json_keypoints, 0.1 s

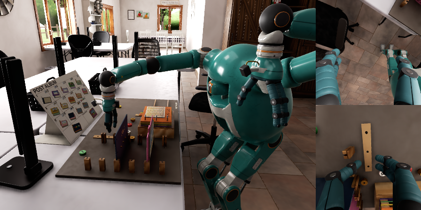R 660 -95 811, -1 0 -100, -41 -91 0, 32, tips 0 -25 145, 12 24 147, -12 24 146. L 319 424 1053, 0 0 -100, 0 -100 0, 126, tips 0 75 145, 12 -74 147, -12 -74 147. Base. Camera 776 847 1275, -33 -88 -35, -94 35 1
{"right": {"points": [661.0, -95.3, 931.3, 670.9, -71.5, 811.2, 649.6, -118.6, 811.3], "thumb": [0.0, -24.9, 145.2], "index": [11.5, 23.8, 146.7], "middle": [-11.5, 23.9, 146.4]}, "left": {"points": [319.4, 423.5, 1173.0, 319.4, 350.5, 1053.0, 319.5, 496.6, 1053.0], "thumb": [0.0, 75.1, 145.4], "index": [11.5, -74.0, 146.6], "middle": [-11.5, -74.0, 146.6]}, "base": [0.0, 0.0, 0.000]}

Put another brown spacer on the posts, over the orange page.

{"right": {"points": [661.1, -94.8, 928.7, 671.1, -70.4, 808.8, 649.8, -117.6, 808.7], "thumb": [0.0, -25.3, 145.0], "index": [11.5, 23.6, 146.4], "middle": [-11.5, 24.1, 146.3]}, "base": [-0.2, -0.2, 0.000]}
